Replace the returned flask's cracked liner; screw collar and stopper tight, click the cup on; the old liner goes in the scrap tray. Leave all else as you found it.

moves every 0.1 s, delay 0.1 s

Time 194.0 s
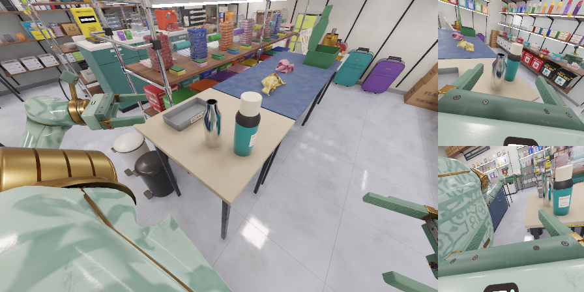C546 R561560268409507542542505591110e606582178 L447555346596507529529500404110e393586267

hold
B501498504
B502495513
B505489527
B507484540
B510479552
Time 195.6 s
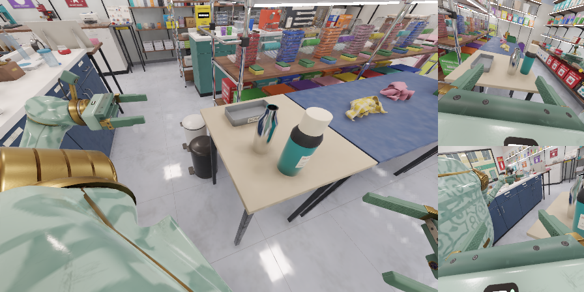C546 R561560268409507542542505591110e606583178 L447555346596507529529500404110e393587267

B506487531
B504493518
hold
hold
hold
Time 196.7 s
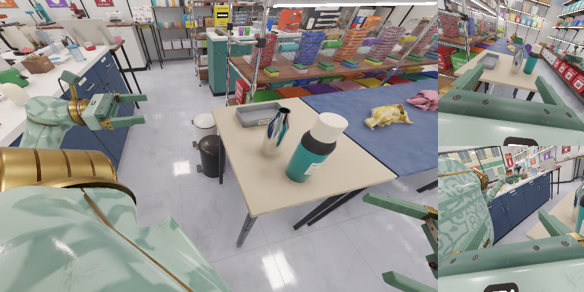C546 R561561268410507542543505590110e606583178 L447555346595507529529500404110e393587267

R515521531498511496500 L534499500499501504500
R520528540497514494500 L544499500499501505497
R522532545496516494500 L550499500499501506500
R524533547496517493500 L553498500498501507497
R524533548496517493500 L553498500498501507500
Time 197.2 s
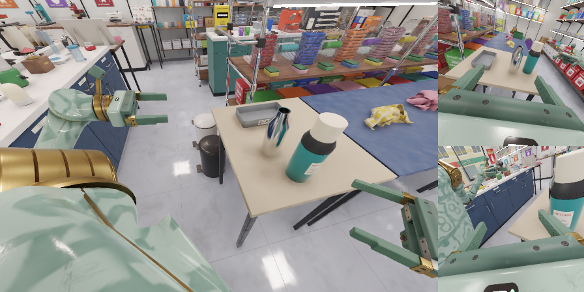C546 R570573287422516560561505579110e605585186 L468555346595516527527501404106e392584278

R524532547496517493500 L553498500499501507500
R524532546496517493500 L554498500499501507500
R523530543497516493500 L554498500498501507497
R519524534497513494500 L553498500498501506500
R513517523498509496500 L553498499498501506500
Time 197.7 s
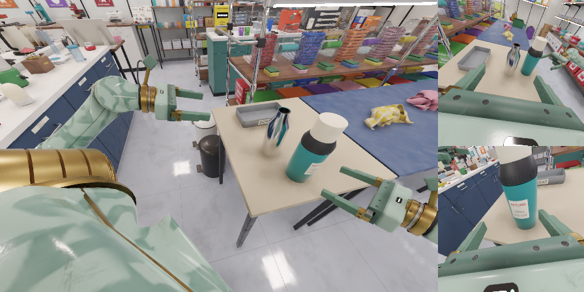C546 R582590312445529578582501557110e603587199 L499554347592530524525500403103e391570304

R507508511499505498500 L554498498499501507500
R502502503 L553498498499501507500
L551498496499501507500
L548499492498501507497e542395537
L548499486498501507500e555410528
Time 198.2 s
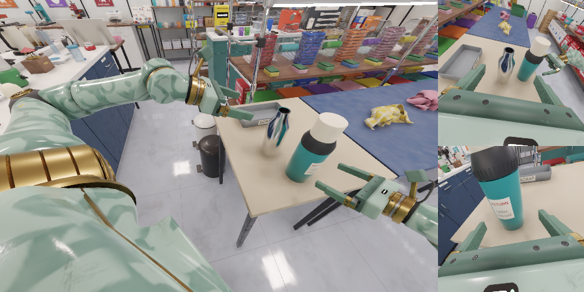C546 R584592315449531580584500554110e603587200 L524553346589541521523501403103e405528331

L550499481498501507500
L550499476498501506500
L548499473499501506500
R500500500 L544498471499502506500
L540498472499502506500
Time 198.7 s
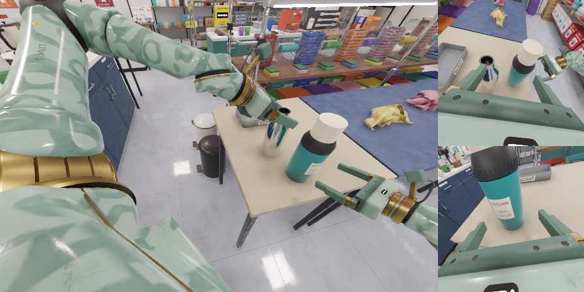C546 R584593315449531580584500554110e603587200 L549553335584552518520501402100e437503339

L532498478499501505500
L523499485499500503500
L512499492
hold
hold
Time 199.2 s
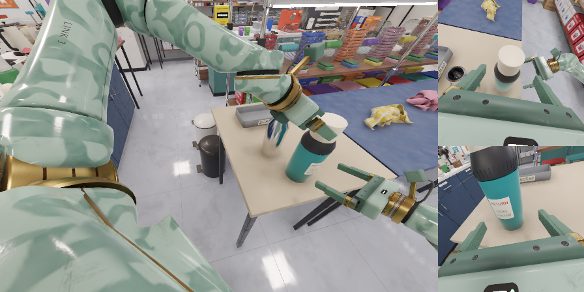C546 R584593315449531580584500554110e603587201 L561553327580558516519500402100e452497338

hold
hold
L500499499
R497499502 L502500500500500500496
R491499507 L508503503e507505503
R484501514 L514507505500500500496e513511506
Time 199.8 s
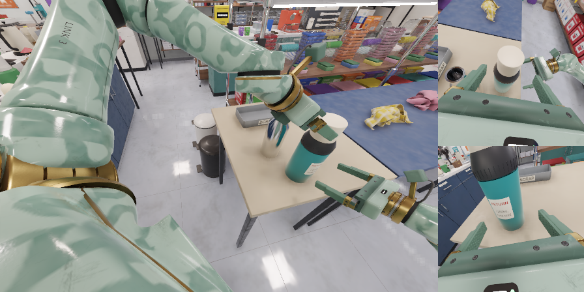C546 R584593316449531580584500554110e602587202 L562553327580557516519500402096e453498339

R479504521 L520511507e519514507
R479507524 L523513506e522518508
R481510525 L523515505e523518507
R485511522 L520514504e520516505
R488508517 L515510502
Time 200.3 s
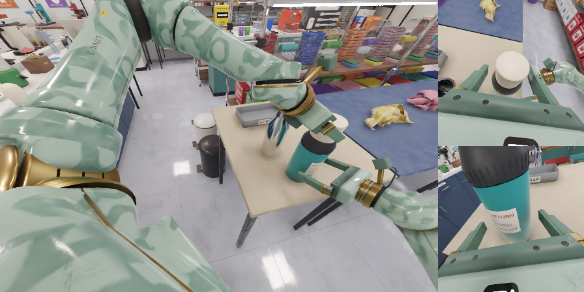C546 R574596327449531580584501554110e597589213 L573560330580558516519500402092e464506342

R492506511 L509506501
L504501500
hold
hold
R500499500500500499460
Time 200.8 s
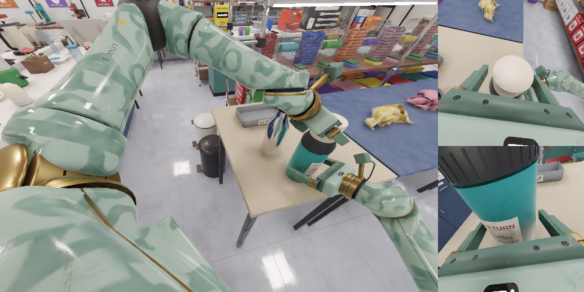C546 R571598331449531580584500554110e595590215 L576562331580557516519500402092e466507342

R500499500500500499460
R499499500500500500460
R499500499500500501490
R499500499500500501490
R499500499500500500490
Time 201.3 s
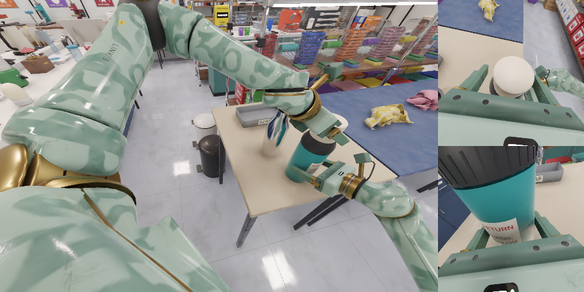C546 R571598331449531580584500554085e596589215 L576562331580557516519500402092e466507342

hold
hold
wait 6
L500499499500500500460
L500499499500500500460
L500499500500500500460
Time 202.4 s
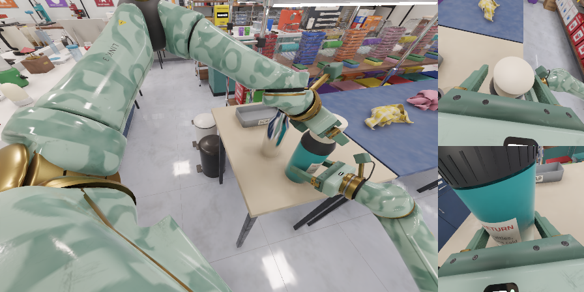C546 R571598331449531580584500554085e596589215 L576562331580557516519500402065e466507342

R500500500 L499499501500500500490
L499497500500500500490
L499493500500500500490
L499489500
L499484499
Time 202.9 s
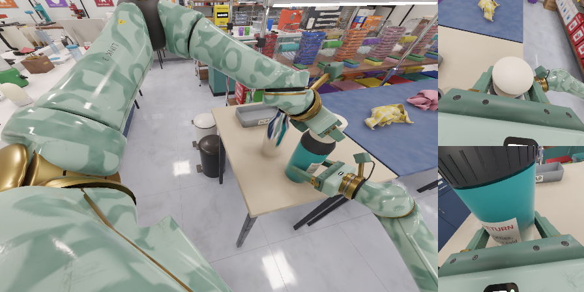C546 R571598331449531580584500554085e595589215 L576561331580557516519500402065e466506341

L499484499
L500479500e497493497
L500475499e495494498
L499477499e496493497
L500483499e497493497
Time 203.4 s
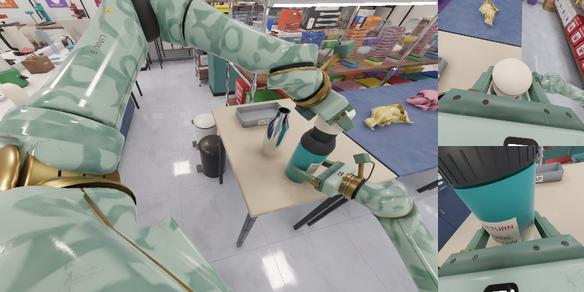C546 R571598331449531580584500554085e595590216 L576550331580557516519500402065e464502340

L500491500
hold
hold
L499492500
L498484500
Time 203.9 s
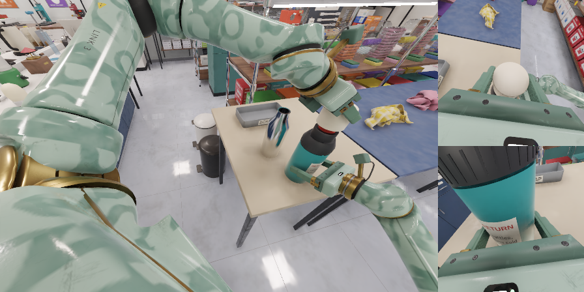C546 R571598331449530580584500554085e595590216 L576545331580557516519500402064e463500339

L489479504
L478480510
L465486516
L458493519
L455497519
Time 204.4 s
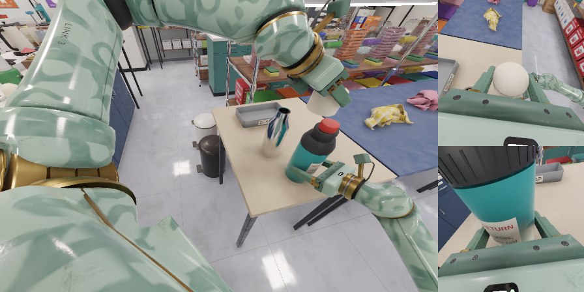C546 R572598331449531580584500554085e595590216 L563539337581557516519500402064e448499339

L455498520e452518501
L457498519
L461498517
L470498513
L480499509
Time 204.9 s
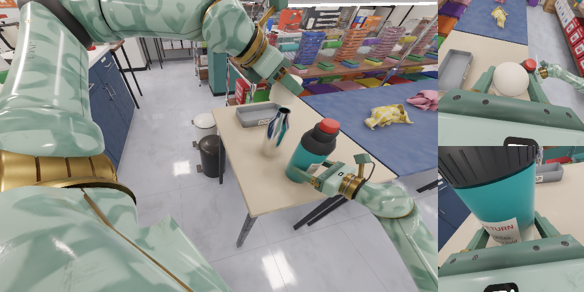C546 R572598331449531580584500554085e595590215 L543537346581557515519500402064e426508338

L490500505
hold
hold
hold
L498499501
L494501505500499500500
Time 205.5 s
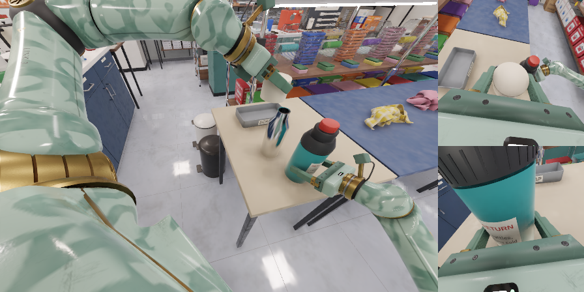C546 R571598331449531580584500554085e595590216 L540538347580558516519500402064e424509337

L487503514500496500500
L478507524500493500500
L468511532500491500500e474516492
L460517536500490500500e468522489
L454523537501489500500e468532488
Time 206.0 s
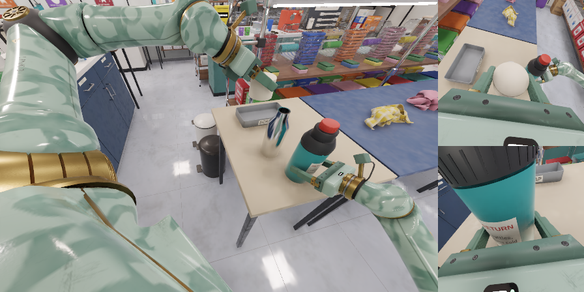C546 R571598331449531580584500554085e595590215 L529541358578557523529500404064e413517334

L452531535500489501500e467541486
L455537528500490501500e471549485
L463540519500492500500e478557485
L473541510500495500500e487564486
L483545503e496567486
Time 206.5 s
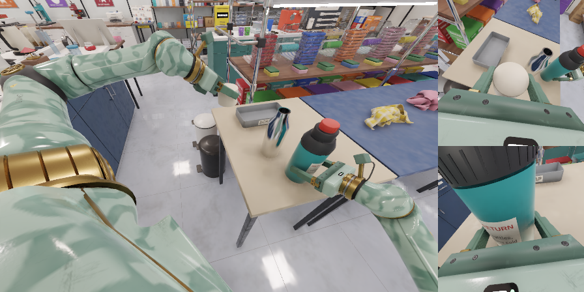C546 R571598331449531581584500554085e596589215 L507559372574557536544500410064e400544327

L500550495500502500500e503556489
L513550488500505501500e509540495
L525538483501507501500e515531502
L530527479500508500500e520528505
L533521476500509500500e524528506
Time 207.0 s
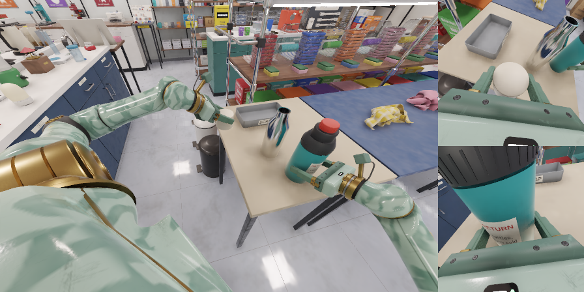C546 R571598331449531580584500554085e595590215 L512582368575558531538501408064e406566325

L535515475500509500500e528526507
L534510475500509499500
L530506477500508499500
L524504480499507500500
L517502485500505500500
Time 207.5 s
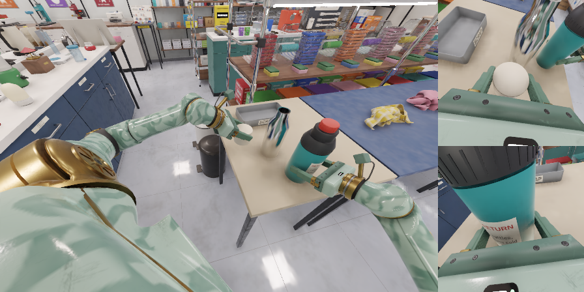C546 R571598331449531580584500554085e595590216 L529589356579558520524500403064e419577328

L509500492500503500500
L503499497
hold
hold
L499507500
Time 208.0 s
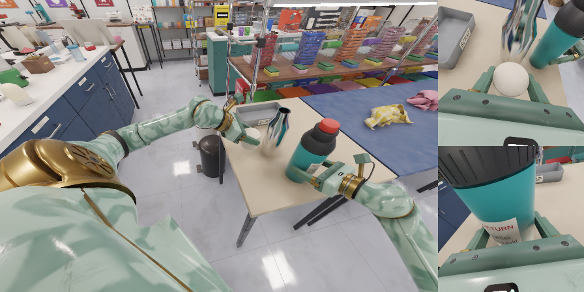C546 R571598331449531580584500554085e595590216 L533589353580558516520500402064e421578329

L499516500
L500524499
L500527499
L500526499
L499523500
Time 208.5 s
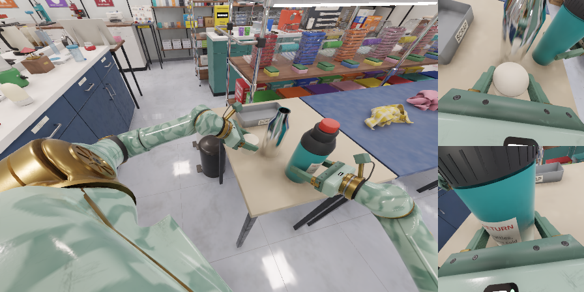C546 R571598331449531580584500554085e595590215 L533600353580558516520500402064e420582325

L499518500
L500513500
L500507500
hold
hold
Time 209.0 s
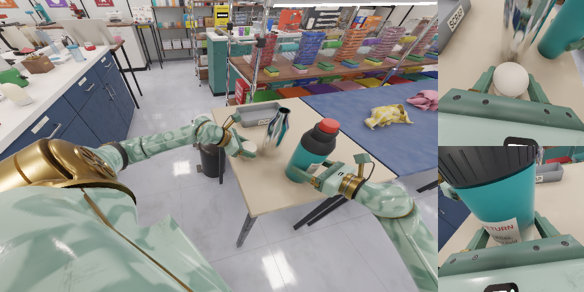C546 R571598331449531580584500554085e595590216 L533607353580558516520500402064e420584323

L499500499500500500527
hold
hold
L500499500
L497495499
L492489498
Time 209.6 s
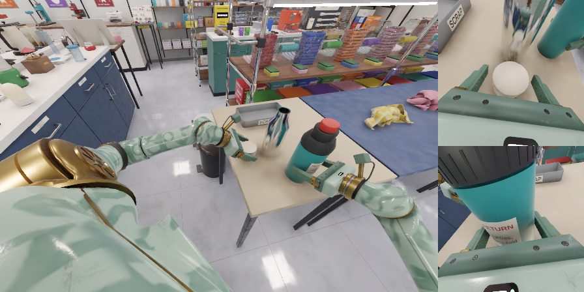C546 R571598331449531580584500554085e595590215 L532607353580558516520500402091e419584323

L485482497
L479475496
L480466493505507504495
L485460490516519513500
L496457490522527518494e512462530
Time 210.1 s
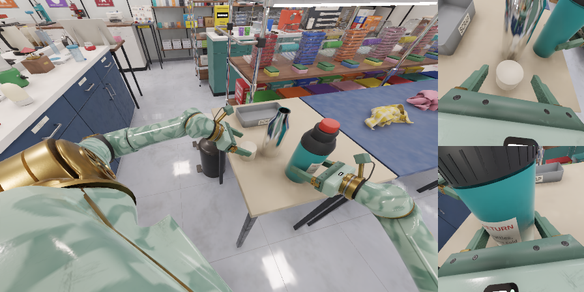C546 R572598331449531581585500553085e596590216 L524592350577562513508511401086e412569328

L509458490521529518500e533478531
L519460489519530516495e548485532
L524458489519531517500e558479533
L526456489519532517495
L527455489520533517500
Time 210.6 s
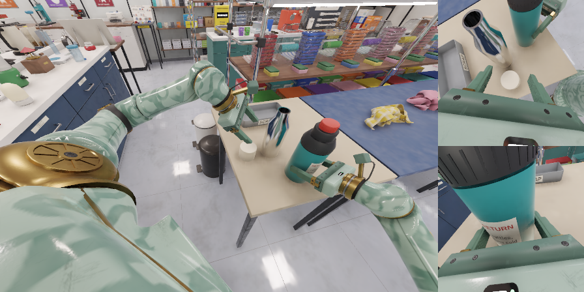C546 R571598331449531580584500554085e595590215 L531573345560580503456536418070e436557344

L528456489520533517496
L530459488519535517500
L534463487517537517500
L540471485515539517500
L544479484512540517500
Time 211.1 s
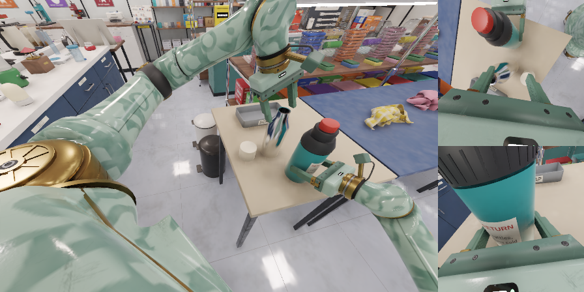C546 R571598331449531581584500554085e595590216 L548553339533594501409532475066e468529347

L547489482509540516500
L546497483506539515497
L541507485504539514500
L531514488502534512500
L517519494501520507500
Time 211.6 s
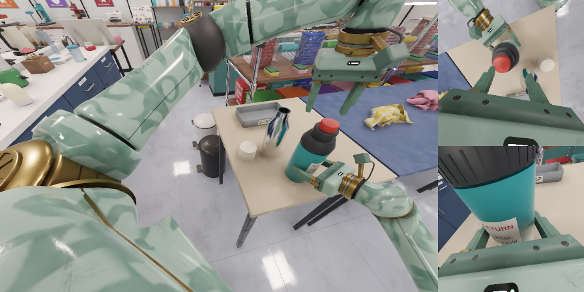C546 R571598331449531580584500554085e595590216 L571552330502600500413502549063e499513330

L505519498e510513498
L500517501
L500512500500500499500
L500506499
hold
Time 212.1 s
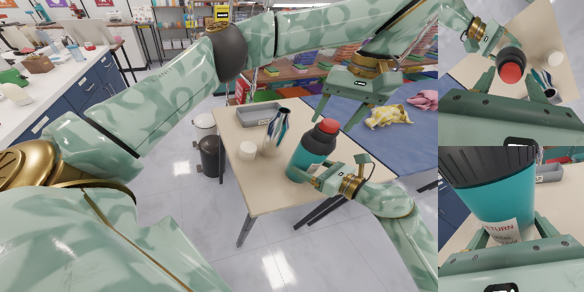C546 R571598331449531580584500554085e595590216 L573559330500600500416500554063e502518330

hold
hold
L500499500500500500460
L500499500500500500460
L499499500500500500460
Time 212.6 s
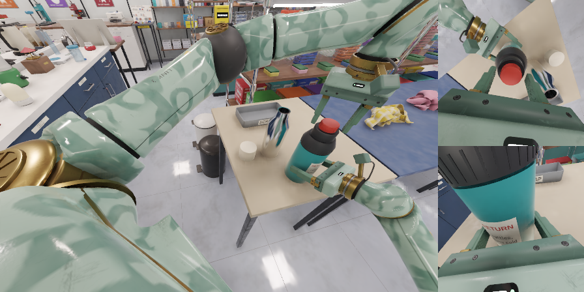C546 R571598331449531580584500554085e595590216 L573559330500600500416500554040e502518330

L499500499500500500490
L499500500500493500490
L500500500500473500490
L500499500500454500500
L499499499500444500500
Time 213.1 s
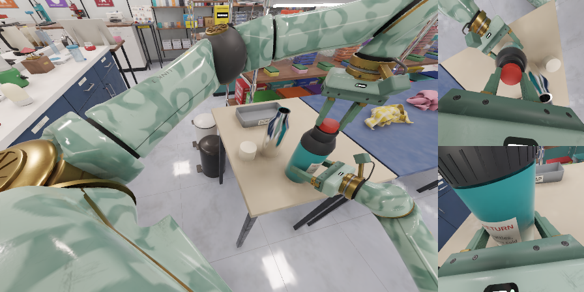C546 R571598331449530580584500554085e595590216 L573559330500600500403500523040e502519330

L499499500500443500500
L500499500500443500500e504509500
L500499499500443500500
L500499499500444500500
L500499500500444500500
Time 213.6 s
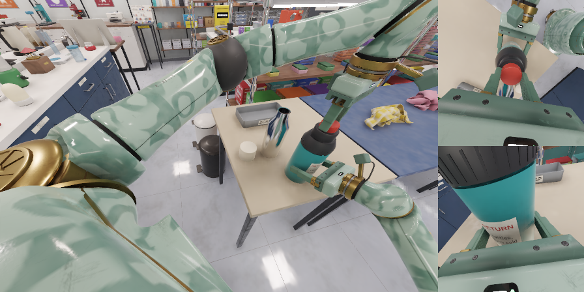C546 R572598331449530580584500554085e595590216 L573559330500600500430500429040e503523330

L500499500500444500500e501502500
L500499500500443500500
L500499500500443500500e499498500
L500499500500443500500
L500499499500443500500e499499500
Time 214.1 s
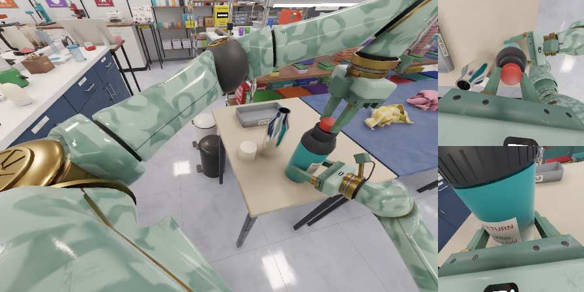C546 R572598331449531580584500554085e595589216 L573559330500600500524500403040e503523330

L500499500500443500500
L500499500500443500500e499500500
L500499500500443500500
L500499500500444500500e499498500
L500499500500444500500
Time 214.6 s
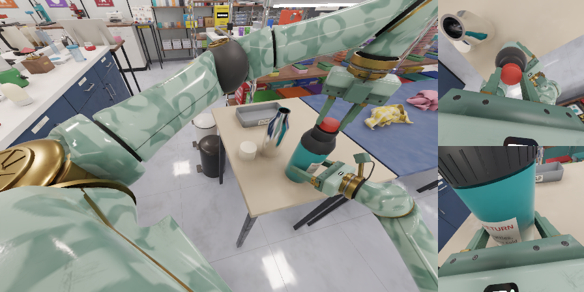C546 R571598331449531580584500554085e595589216 L573558330500600500595500469040e503523330

L500499500500443499500e500499501
L500499500500443500500
L500499500500443500500e500501500
L500499500500443500500e500499500
L500499500500443500500
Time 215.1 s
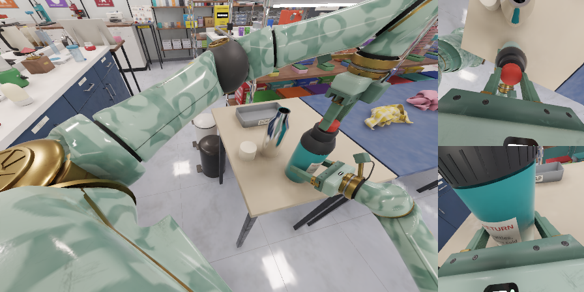C546 R571598331449531580584500554085e595589216 L573558330500600500576500565040e503523330

L500499501500443500500e500500500
L499499500500443500500e498498501
L499499500500443500500
L499499500500443500500
L500499500500450500500
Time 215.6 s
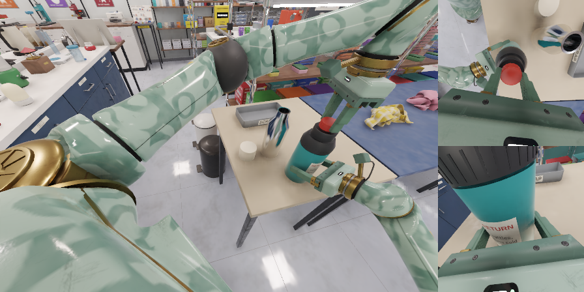C546 R571598331449531580584500554085e595589216 L573558330500600500485500599040e503524330

L500499500500471500500
L500499500500490500500
hold
hold
L499500500500500500514
hold
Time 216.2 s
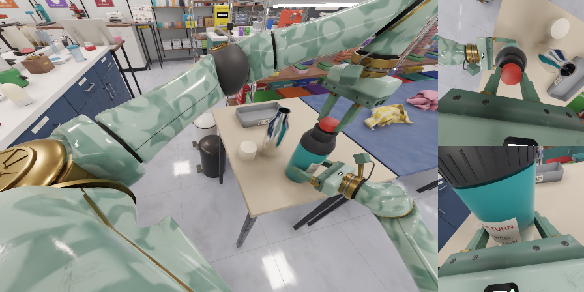C546 R571598331449531580584500554085e595589216 L573558330500600500459500591048e504525330

hold
L500499499
L500499499501507500500
L500499499501528500500
L499499499500547499500
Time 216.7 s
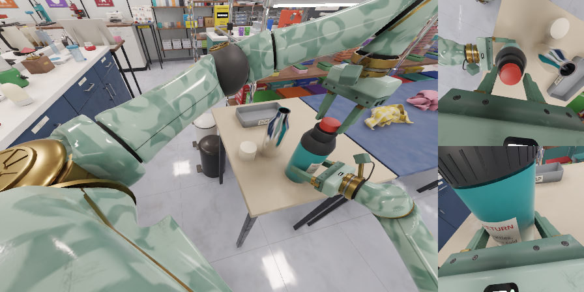C546 R571598331449531580584500554085e595590216 L573558330500600500467500594054e503524330

L499499500500556499500
L499500500500558500500
L500500500500558500500
L500499499500558500500
L499499500500558500500
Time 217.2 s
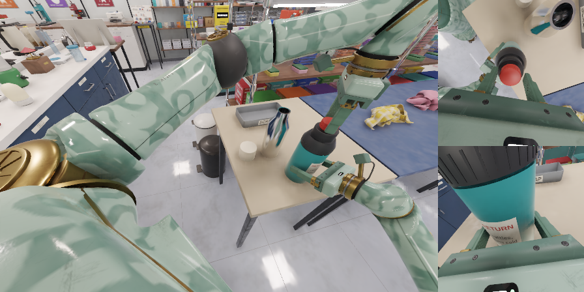C546 R571598331449530580584500554085e595590216 L573558330500600500562500579054e502519330

L499499500500558500500
L500500500500558499500
L500499499500558499500
L499499499500558499500
L500499499500558500500
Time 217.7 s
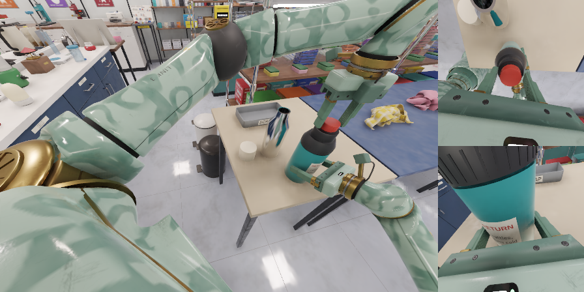C546 R571598331449531580584500554085e595590216 L573558330500600500599500486054e501515329

L500500500500558500500
L500500500500558499500
L499499500500558499500e498499501
L499499499500558499500
L500500499500558500500
